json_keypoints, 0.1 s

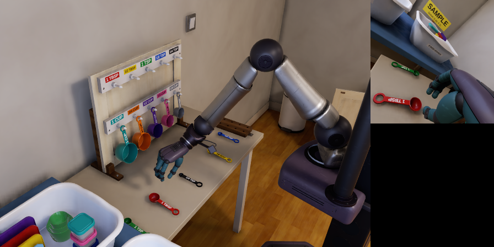R 463 391 112, 13 29 -95, 13 94 31, 23, tips 15 28 124, 23 66 125, 6 66 125, -10 40 66, -21 39 60. Base. Camera -231 987 904, 60 -60 -52, -70 -71 1
{"arm": {"points": [447.6, 355.9, 225.5, 460.5, 370.7, 105.1, 466.1, 411.4, 118.5], "thumb": [14.9, 27.6, 124.2], "index": [23.5, 65.7, 125.0], "middle": [6.2, 65.9, 125.4], "ring": [-9.7, 40.0, 65.8], "little": [-21.0, 39.3, 59.6]}, "base": [0.0, 0.0, 0.000]}

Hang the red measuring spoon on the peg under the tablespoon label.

{"arm": {"points": [435.1, 395.4, 214.8, 451.4, 393.2, 94.0, 449.7, 435.7, 100.7], "thumb": [15.2, 28.3, 124.3], "index": [23.4, 65.3, 125.0], "middle": [6.2, 66.0, 125.3], "ring": [-9.8, 40.0, 65.1], "little": [-21.5, 39.2, 59.1]}, "base": [0.1, 0.0, 0.000]}
